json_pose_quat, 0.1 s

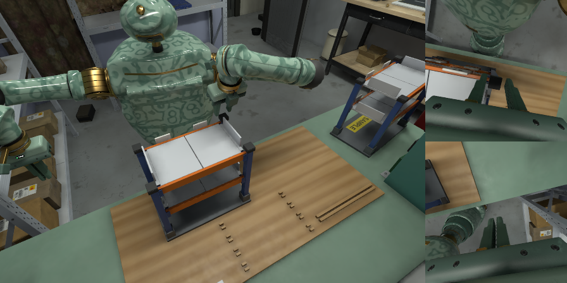R 392 -380 292, 0 0 -100, 25 -97 0, 4. L 289 177 341, -30 -7 -95, -25 97 0, 36. Base. Camera 883 43 813, -69 11 -71, 20 98 -5
{"right": {"position": [0.392, -0.380, 0.292], "rotation": [0.002, -0.992, -0.126, -0.001], "gripper": 0.004}, "left": {"position": [0.289, 0.177, 0.341], "rotation": [0.155, 0.125, -0.980, 0.018], "gripper": 0.036}, "base": [0.000, 0.000, 0.000]}

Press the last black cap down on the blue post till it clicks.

{"right": {"gripper": 0.007}, "left": {"rotation": [0.156, 0.125, -0.980, 0.018]}}
